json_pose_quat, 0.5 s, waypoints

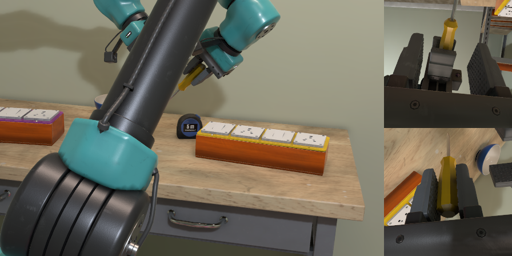R 623 -7 249, -1 70 -72, -4 72 70, 21. L 621 73 264, 1 -71 -71, 100 1 0, 52. Camera -400 -596 506, 82 48 -31, 51 -86 3
{"right": {"position": [0.623, -0.007, 0.249], "rotation": [0.005, -0.020, 0.927, 0.375], "gripper": 0.021}, "left": {"position": [0.621, 0.073, 0.264], "rotation": [0.271, 0.650, 0.657, -0.270], "gripper": 0.052}}

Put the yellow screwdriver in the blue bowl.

{"right": {"position": [0.621, -0.007, 0.247], "rotation": [-0.001, -0.002, 0.925, 0.381], "gripper": 0.000}, "left": {"position": [0.622, 0.065, 0.256]}}
